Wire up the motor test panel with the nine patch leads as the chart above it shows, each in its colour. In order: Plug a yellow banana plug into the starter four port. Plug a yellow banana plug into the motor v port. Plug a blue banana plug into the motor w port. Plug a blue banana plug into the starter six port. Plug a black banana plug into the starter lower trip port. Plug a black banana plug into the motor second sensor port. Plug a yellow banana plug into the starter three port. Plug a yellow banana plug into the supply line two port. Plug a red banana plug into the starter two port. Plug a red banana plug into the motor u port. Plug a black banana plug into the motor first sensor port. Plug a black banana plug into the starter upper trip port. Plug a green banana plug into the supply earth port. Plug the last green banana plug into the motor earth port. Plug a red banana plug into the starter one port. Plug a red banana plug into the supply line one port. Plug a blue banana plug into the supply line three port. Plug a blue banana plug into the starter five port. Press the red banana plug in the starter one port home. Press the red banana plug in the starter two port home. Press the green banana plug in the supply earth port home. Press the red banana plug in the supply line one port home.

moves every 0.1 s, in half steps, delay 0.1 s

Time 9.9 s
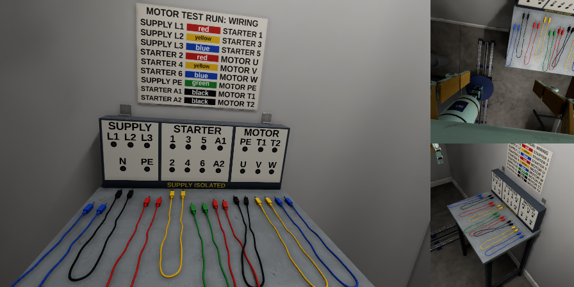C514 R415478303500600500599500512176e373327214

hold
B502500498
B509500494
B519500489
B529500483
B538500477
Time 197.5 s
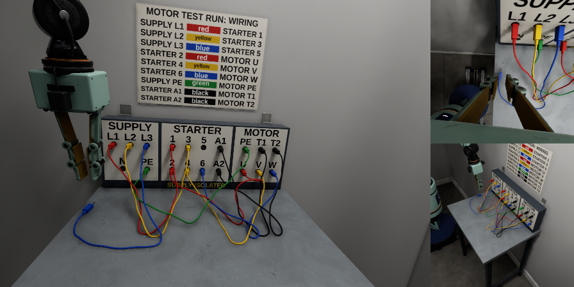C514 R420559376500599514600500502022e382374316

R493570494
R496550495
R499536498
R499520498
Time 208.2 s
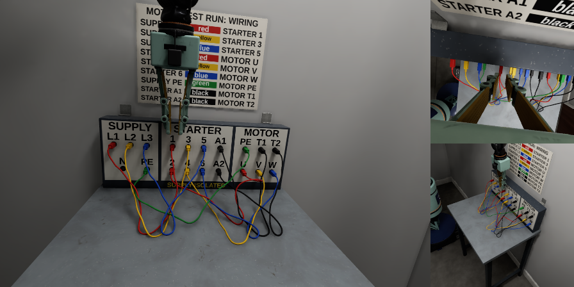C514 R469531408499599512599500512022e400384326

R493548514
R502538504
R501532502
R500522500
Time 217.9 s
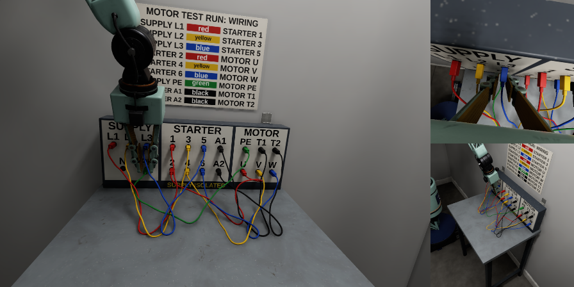C514 R448561407495594534599501512022e403387328

R500514500
R500506500
hold
hold
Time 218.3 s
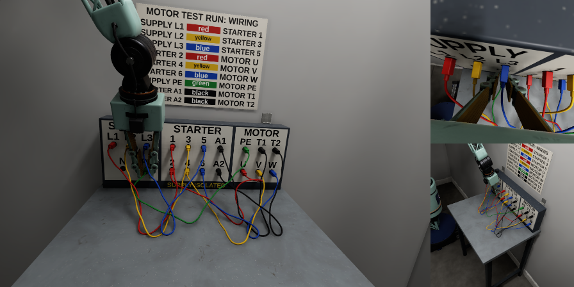C514 R448563407496594534599500512022e404388329

R500500500500500500478
hold
hold
hold
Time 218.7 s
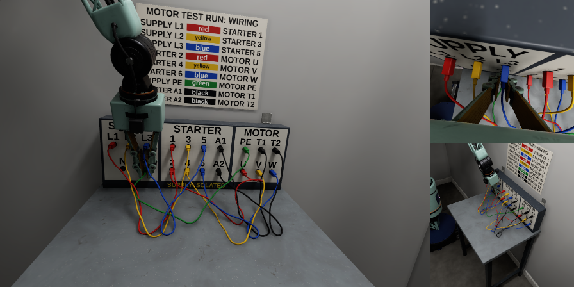C514 R448563407496594534599500512012e404388329

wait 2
R499500503
R499500509
R498500512
R498500512
R501500508
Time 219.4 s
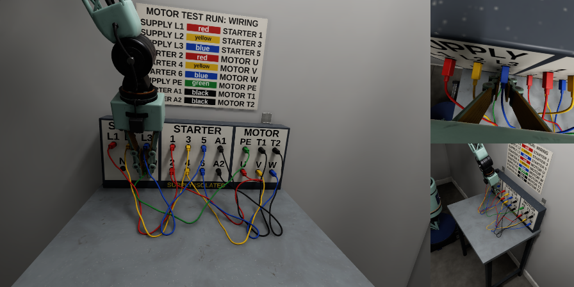C514 R448563407496594533599500512012e404388330

R502500499
R503500497
R501500497
hold
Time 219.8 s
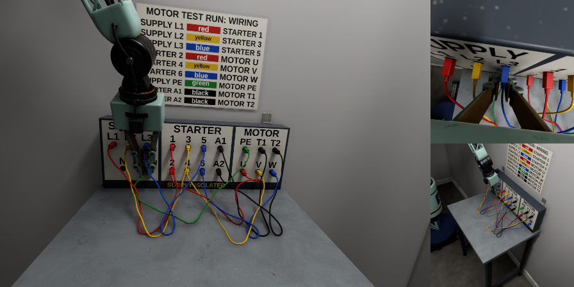C514 R448563407496594534599500512012e404388329

hold
hold
R499500498500500500510
hold
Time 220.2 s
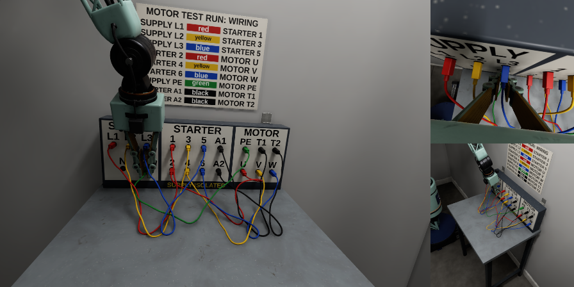C514 R448564407496594534599500512012e404388329

hold
hold
R500496500
R500480500
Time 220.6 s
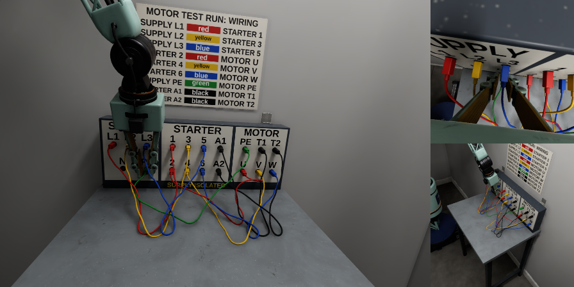C514 R448563407496594534599500512022e404387329

R500460500
R499434498
R502418499
R501408497
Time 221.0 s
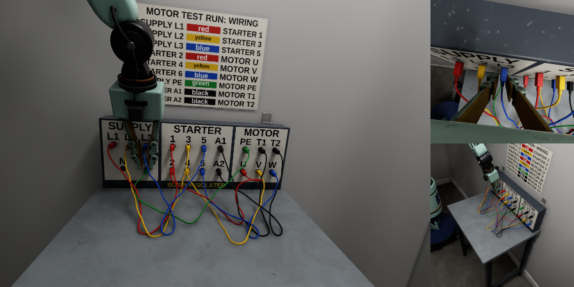C514 R448551407496594534599500512022e398382323

R499410498
R496412500
R487420499
R464444495
